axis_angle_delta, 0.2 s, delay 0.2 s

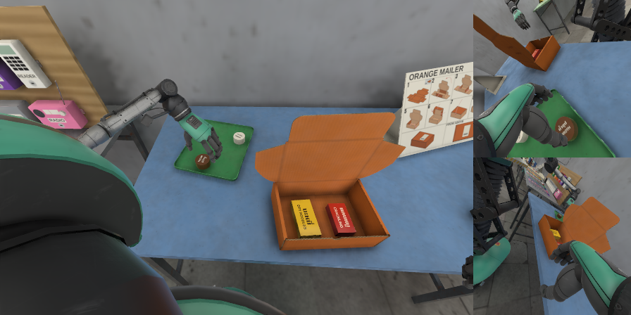R 381 -311 132, 0 20 -98, 3 98 20, 57, tips 15 11 124, 21 83 125, 4 83 125, -13 84 122, -27 86 109. L 409 404 92, 2 2 -100, -5 100 2, 86, tips 15 4 124, 21 -97 126, 4 -97 125, -13 -98 122, -28 -97 106. Base. Head 33 46. Camera 89 44 581, 55 38 -74, 54 -84 -3

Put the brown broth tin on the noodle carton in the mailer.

right position: 0.0 0.0 0.0; gripper: 5.7; thumb: 0.0 0.0 0.0; index: 0.0 -0.1 0.0; middle: 0.0 0.0 0.0; ring: 0.0 0.1 0.0; little: 0.0 0.0 0.1
left position: 1.4 1.9 -0.2; rotation: -0.07 0.46 0.89 3.1; thumb: 0.0 0.0 0.0; index: 0.0 0.1 0.0; middle: 0.0 0.0 0.0; ring: 0.0 0.0 0.0; little: 0.0 0.0 0.0
head: -0.1 0.0
